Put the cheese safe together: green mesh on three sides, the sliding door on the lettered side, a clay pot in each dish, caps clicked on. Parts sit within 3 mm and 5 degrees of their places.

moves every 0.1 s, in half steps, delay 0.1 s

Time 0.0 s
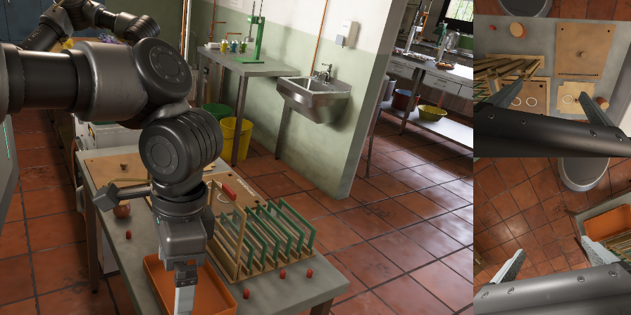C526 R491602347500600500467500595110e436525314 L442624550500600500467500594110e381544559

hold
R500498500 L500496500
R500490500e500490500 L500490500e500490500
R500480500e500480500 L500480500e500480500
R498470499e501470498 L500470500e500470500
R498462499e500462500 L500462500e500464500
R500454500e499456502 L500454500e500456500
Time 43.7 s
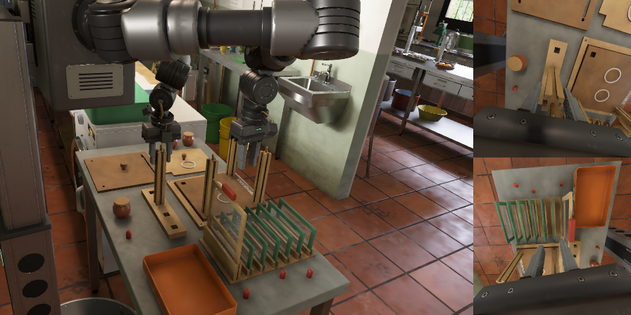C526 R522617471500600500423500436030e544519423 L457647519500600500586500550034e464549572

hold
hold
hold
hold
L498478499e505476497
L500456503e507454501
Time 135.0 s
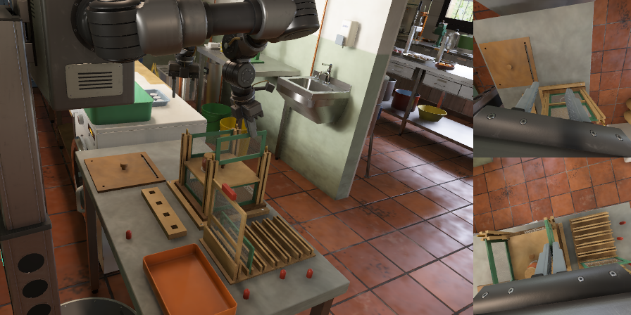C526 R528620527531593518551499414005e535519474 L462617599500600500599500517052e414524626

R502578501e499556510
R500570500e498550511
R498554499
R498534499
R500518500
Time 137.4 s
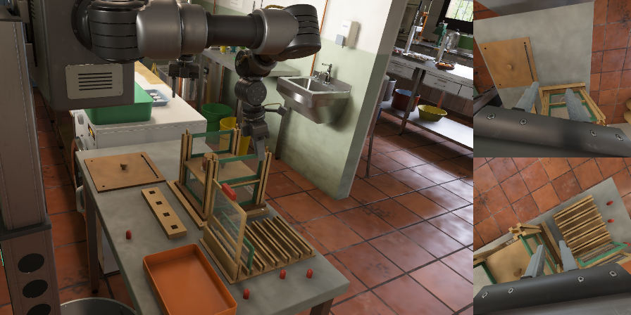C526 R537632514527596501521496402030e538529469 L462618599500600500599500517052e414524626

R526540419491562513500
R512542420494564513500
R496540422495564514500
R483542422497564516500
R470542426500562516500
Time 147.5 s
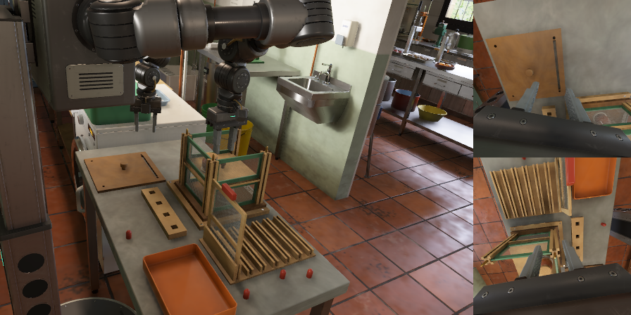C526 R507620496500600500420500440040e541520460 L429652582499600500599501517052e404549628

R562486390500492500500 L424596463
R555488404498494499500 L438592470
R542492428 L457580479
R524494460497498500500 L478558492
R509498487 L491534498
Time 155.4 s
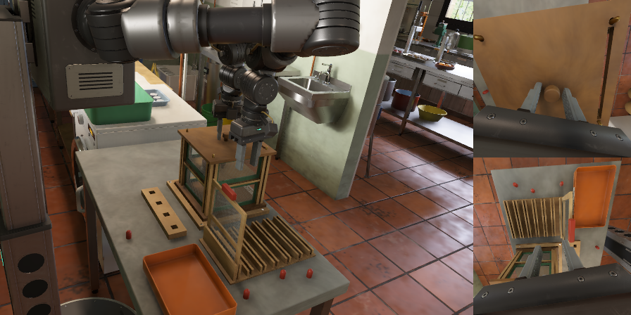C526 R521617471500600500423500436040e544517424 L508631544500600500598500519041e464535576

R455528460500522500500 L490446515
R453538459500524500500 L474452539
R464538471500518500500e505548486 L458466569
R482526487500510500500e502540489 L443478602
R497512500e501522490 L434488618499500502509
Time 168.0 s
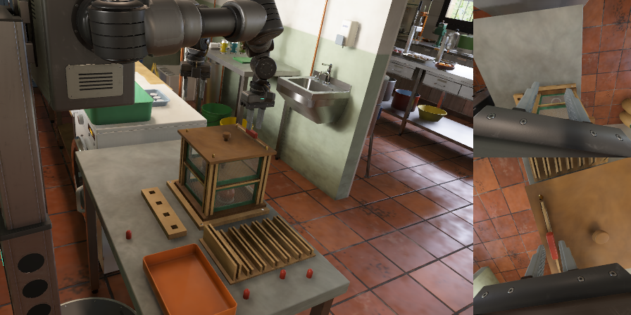C526 R531622553500600500414500450027e520527497 L472618605500600500598500519050e421520622

R556510379502500501513e572484393
R556530379
R553548382500502500500
R549560389
R548568393
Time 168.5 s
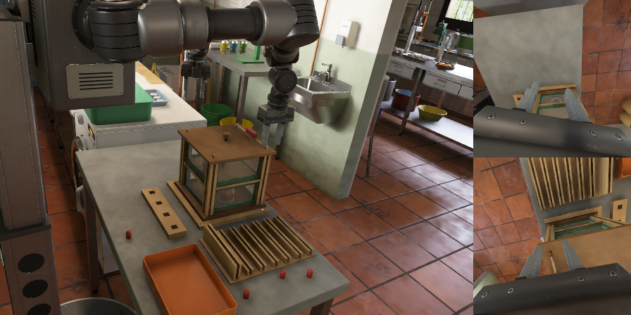C526 R545626524500600501413500450040e537524471 L472617604500600500598500519050e421520622

R548572393
R547574395e523552419
R550576395
R550578395500502500500e510562421
R547576398e505560427
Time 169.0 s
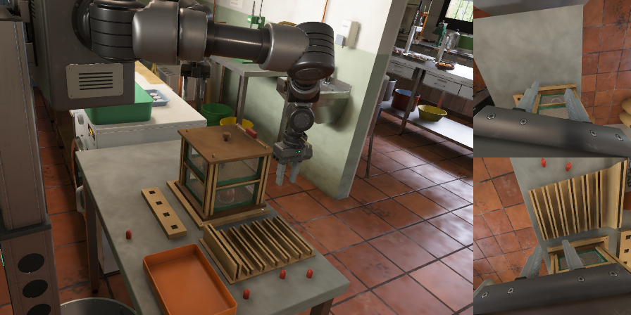C526 R557644497500600500413500450040e544537450 L472617605500600500598500519050e421520622

R546576396
R547576398
R547576398e491564444
R547580398e486566456
R541578408e484560473
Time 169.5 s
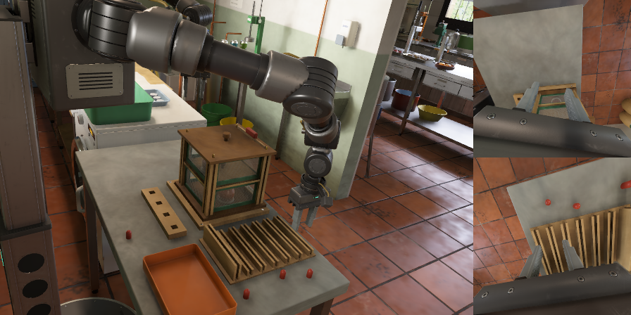C526 R569664470500600500413500451040e543552433 L472617605500600500598500519050e421520622

R533570428
R522554453
R511532481
R501514498
Re497510497
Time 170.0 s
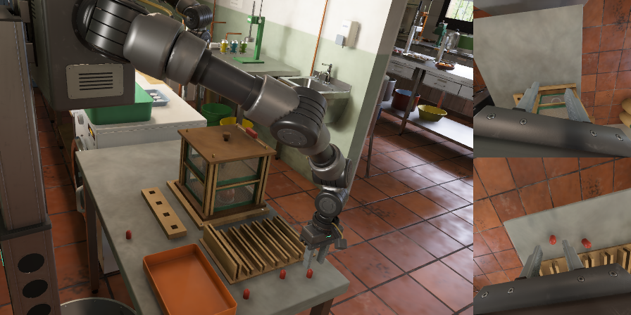C526 R577680454499600500413500451040e540565431 L472617605500600500598500519050e421520622

hold
R500500497
hold
R500502500
R500518500
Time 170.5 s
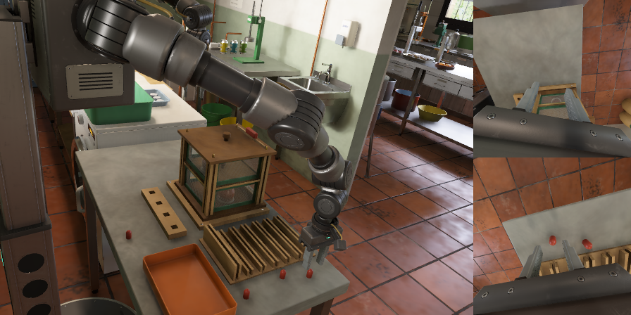C526 R577681454500600500413500451040e539566431 L472617604500600500598500519050e421520622

R498536499
R498542499
R498534499500502500460
R498520499
R500510500
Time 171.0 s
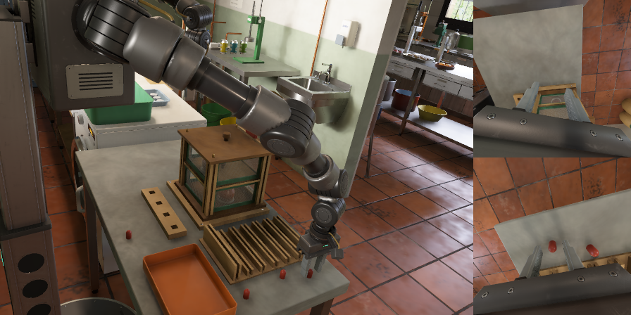C526 R577688454500600500413500451040e536573435 L472617605500600500598500519050e421520622

hold
hold
hold
hold
hold
R496468507
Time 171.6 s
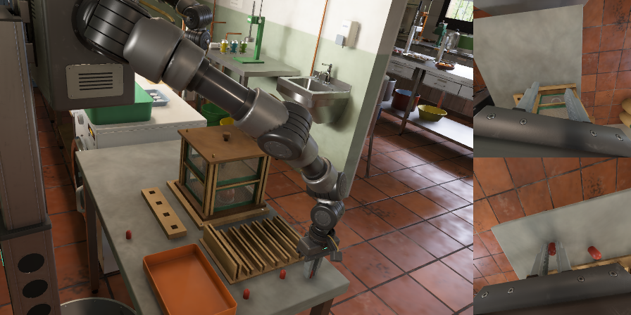C526 R577689454500600500412500452015e536575436 L472617605500600500598500519050e421520622

R491436519
R482410545
R468404570
R459400592500498500500e523426510
R457408598499498502500
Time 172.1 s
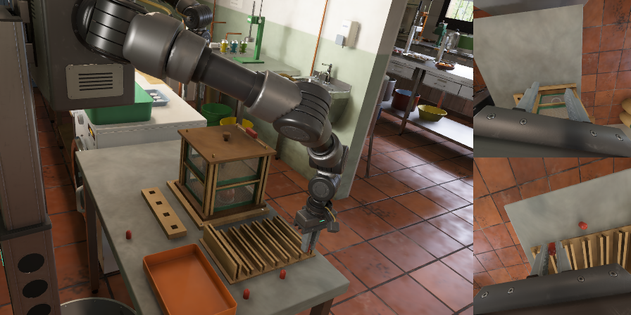C526 R572671465500600501412501452015e541561430 L472617604500600500598500519050e421520622

R456414602
R454416604
R454418604
R454418604500498500500
R454418604e496452571
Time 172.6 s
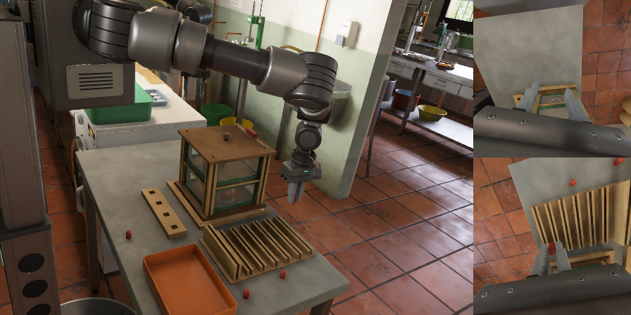C526 R561649491500600500413500451015e544547440 L472617605500600500598500519050e421520622

R454418604e493450581
R456418605
R455420606
R455424606e475454592
R456436602e465450594
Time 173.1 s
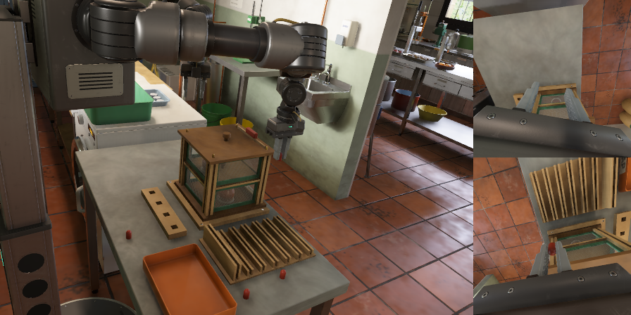C526 R549628518500600500413500450015e541536460 L472617605500600500598500519050e421520622

R462466586e464470583
R472496563502498501500e473492559
R485514532e484510534
R496514510
hold
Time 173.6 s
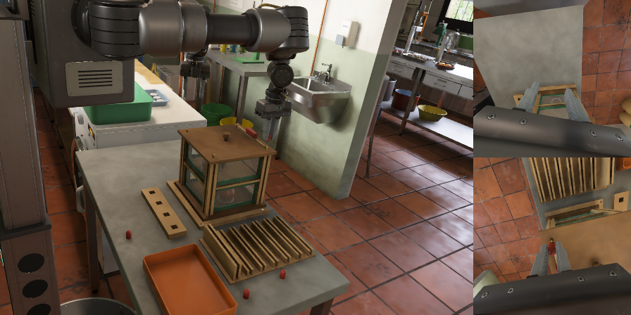C526 R542623535499600500413500450015e534530478 L472617605500600500598500519050e421519622

hold
hold
hold
hold
hold
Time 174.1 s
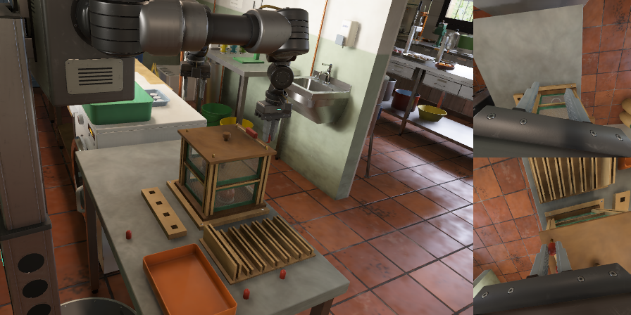C526 R542624535500600501414500450015e534531478 L472617605500600500598500519050e422519622

R502512501498500499500
R502522501
R499526502
R499520502
R499512502
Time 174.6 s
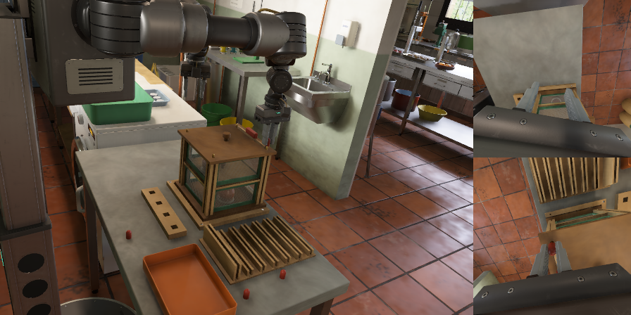C526 R542628535500600500414500450015e533533480 L472617605500600500598500519050e421519622

hold
hold
hold
hold
R500504500
R500508500500500500510
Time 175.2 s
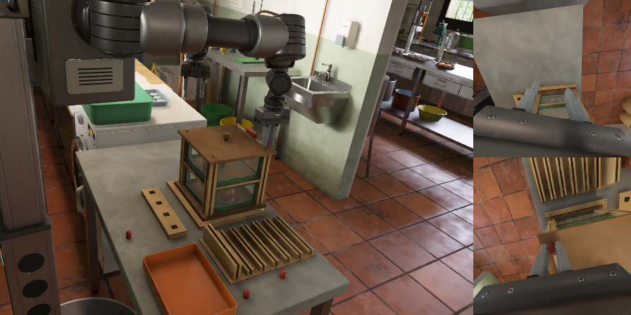C526 R542629535500600500414500450015e533534480 L472617605500600500598500519050e421519622

R500508500500500500509
hold
hold
R500496500
R500482500
R499468502
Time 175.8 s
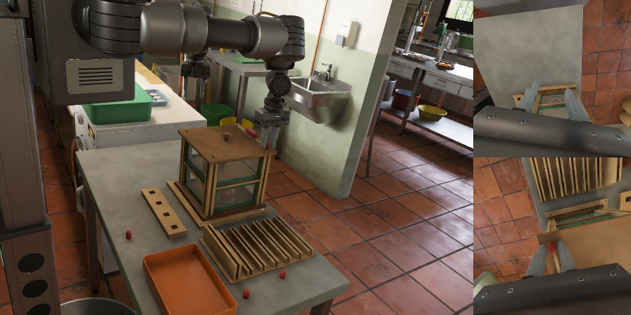C526 R542630535500600500414500450025e533535480 L472617605500600500598500519050e421519622

R499470502
R498482499
hold
hold
hold
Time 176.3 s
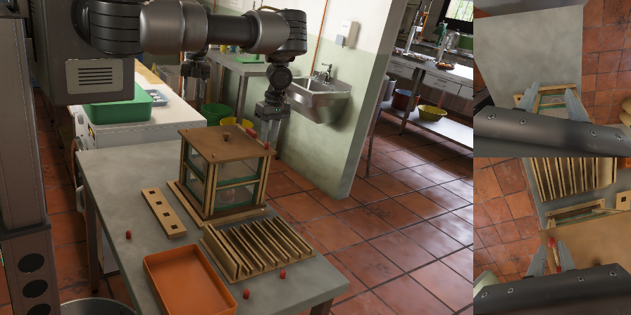C526 R542624535500600500414500450024e533532479 L472617605500600500598500519050e421519622

R500500500500500500476
hold
hold
hold
hold
hold
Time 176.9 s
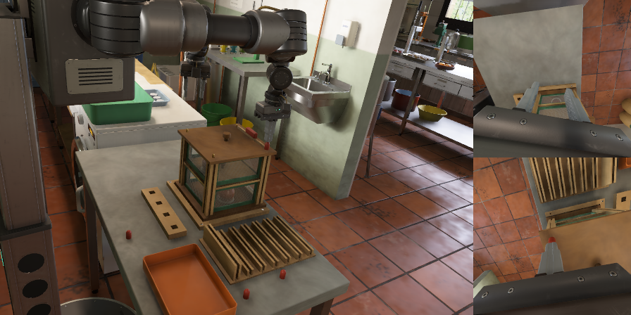C526 R542624535500600500413500450000e533532479 L472617605500600500598500519050e421519622

R500502500
R500508500
R500516500
R501518498
R500520497
R500520497
